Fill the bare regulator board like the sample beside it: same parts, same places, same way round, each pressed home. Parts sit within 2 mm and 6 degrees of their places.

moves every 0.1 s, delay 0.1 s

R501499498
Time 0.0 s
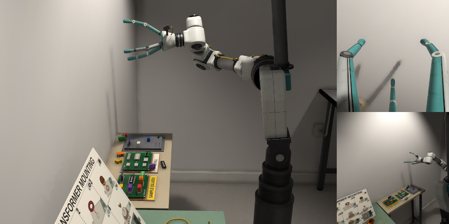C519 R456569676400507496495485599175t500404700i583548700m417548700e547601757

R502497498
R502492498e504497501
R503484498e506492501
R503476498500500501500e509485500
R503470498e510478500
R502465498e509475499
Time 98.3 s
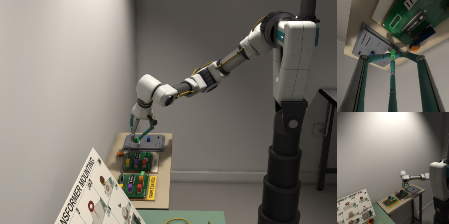C519 R466665648480588543402484487015t500488700i511507699m485509700e543610687

R525502459513537507500e440436461
R523504465515537509500e446437452
R519506472515535510500e459452446
R513507481513528509500e474468451
R508509489509519506500e486482465
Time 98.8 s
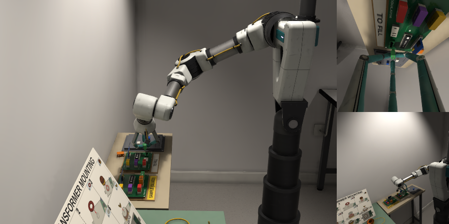C519 R476666634497577564408472529015t500488700i511507699m485509700e523592668

R504508495505511504500e493490479
R503506498
R502502499500502501500
R501500499
hold
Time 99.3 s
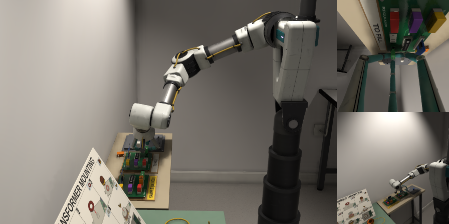C519 R478669633502573569414466539015t500488700i511507699m485509700e519587659

hold
R501500499500501500500
R501501499500502500500e498497496
R501503499500503501500e496494494
R500504499e496493494
R500504498e497493496
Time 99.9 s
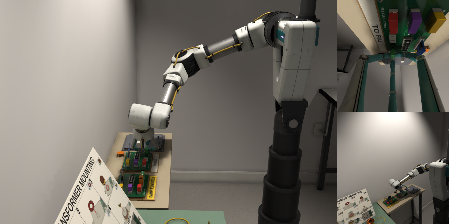C519 R478670633503573569415466540015t500488700i511507699m485509700e518586658

R501505499e497494495
R501504499500500500500e497494496
hold
R501498499t500501499i501499500e501502500
Rt500502499
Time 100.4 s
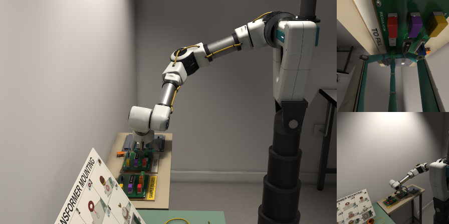C519 R478672632504573569415466541015t500488700i511507699m485509700e517584657

Rt500503499i501499501
Rt500504499i500498500
Rt500505499i498496499
Ri495495498
Rt500489499i501498499m498501500
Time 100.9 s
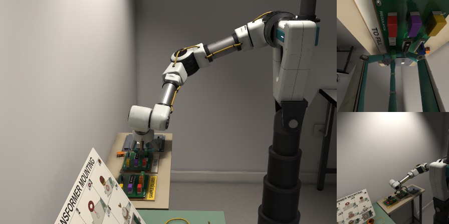C519 R478671632504573569415466541016t500490699i514508700m485509700e518585657

Rt500490498i502499499
Rt500491498i505501500
Rt500495501i503503501
Rt500499502
Rt500502502i500502500
